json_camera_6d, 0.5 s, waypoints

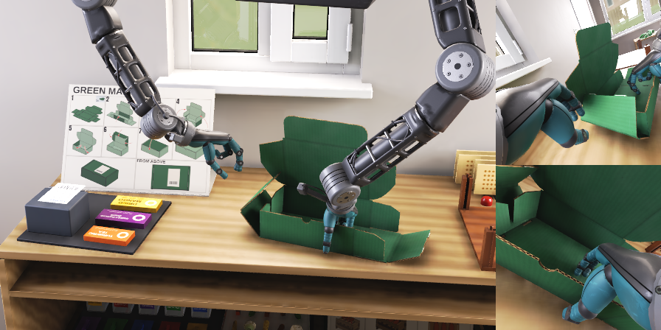R 201 182 1782, -13 91 39, 38 -32 87, 61, tips 15 7 125, 23 79 125, 6 87 123, -10 40 65. L -44 13 1878, 41 86 31, -83 49 -27, 24, tips 15 -27 124, 23 -67 125, 6 -66 126, -10 -41 66. Base. Camera 867, 1 -92 -38
{"right": {"position": [0.201, 0.182, 1.782], "rotation": [-0.915, -0.261, 0.308, 0.382, -0.316, 0.868], "gripper": 0.061, "thumb": [0.015, 0.007, 0.125], "index": [0.023, 0.079, 0.125], "middle": [0.006, 0.087, 0.123], "ring": [-0.010, 0.040, 0.065]}, "left": {"position": [-0.044, 0.013, 1.878], "rotation": [0.381, 0.151, -0.912, -0.829, 0.492, -0.265], "gripper": 0.024, "thumb": [0.015, -0.027, 0.124], "index": [0.023, -0.067, 0.125], "middle": [0.006, -0.066, 0.126], "ring": [-0.010, -0.041, 0.066]}, "base": [0.000, 0.000, 0.000]}

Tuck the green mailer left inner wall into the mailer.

{"right": {"position": [0.201, 0.194, 1.783], "rotation": [-0.913, -0.263, 0.311, 0.380, -0.278, 0.882], "gripper": 0.061, "thumb": [0.015, 0.006, 0.124], "index": [0.023, 0.082, 0.126], "middle": [0.006, 0.083, 0.125], "ring": [-0.010, 0.040, 0.065]}, "left": {"position": [-0.045, 0.038, 1.876], "rotation": [0.067, 0.278, -0.958, -0.847, 0.523, 0.092], "gripper": 0.025, "thumb": [0.015, -0.026, 0.124], "index": [0.023, -0.067, 0.125], "middle": [0.006, -0.066, 0.126], "ring": [-0.010, -0.041, 0.066]}, "base": [0.000, 0.000, 0.000]}
